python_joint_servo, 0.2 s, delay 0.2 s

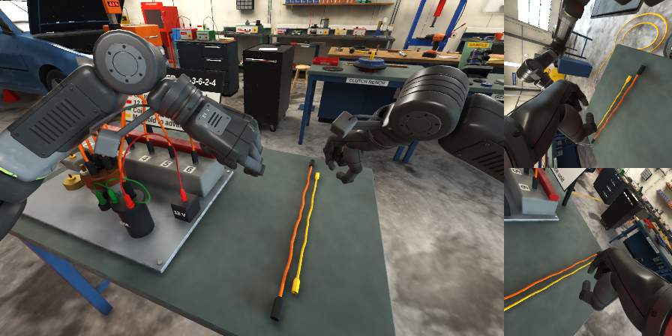R joints 100 51 -69 112 73 -86 46, 506 -186 208, 1 0 -100, 97 22 1, 7, tips 18 32 106, 18 63 107, 6 44 74, -10 40 66, -22 39 59. L joints 97 32 -58 101 111 -77 -59, 449 16 266, 41 -26 -87, 53 85 -1, 7, tips 18 -31 106, 18 -62 107, 6 -43 74, -10 -40 66, -22 -39 60. Torso joints 217. Base. Head 0 30. Camera 142 0 498, 80 0 -60, 0 -100 0
right.servo_j([1.740, 0.894, -1.198, 1.959, 1.278, -1.496, 0.809])
right.gripper.move(0.007)
right.move_thumb(0.018, 0.032, 0.106)
right.move_index(0.018, 0.063, 0.107)
right.move_middle(0.006, 0.044, 0.074)
right.move_ring(-0.010, 0.040, 0.066)
right.move_little(-0.022, 0.039, 0.059)
left.servo_j([1.696, 0.566, -1.018, 1.754, 1.938, -1.344, -1.032])
left.gripper.move(0.007)
left.move_thumb(0.018, -0.031, 0.106)
left.move_index(0.018, -0.062, 0.107)
left.move_middle(0.006, -0.043, 0.074)
left.move_ring(-0.010, -0.040, 0.066)
left.move_little(-0.022, -0.039, 0.060)
torso.move(0.217)
base.move(0.000, 0.000, 0.000)
head.move(-0.002, 0.523)

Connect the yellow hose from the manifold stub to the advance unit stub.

right.servo_j([1.663, 0.822, -1.290, 1.696, 1.196, -1.231, 0.120])
right.move_thumb(0.018, 0.031, 0.106)
right.move_ring(-0.010, 0.041, 0.066)
right.move_little(-0.021, 0.040, 0.059)
left.servo_j([1.683, 0.305, -1.215, 1.516, 1.982, -1.434, -0.799])
left.move_middle(0.006, -0.044, 0.075)
head.move(-0.004, 0.525)
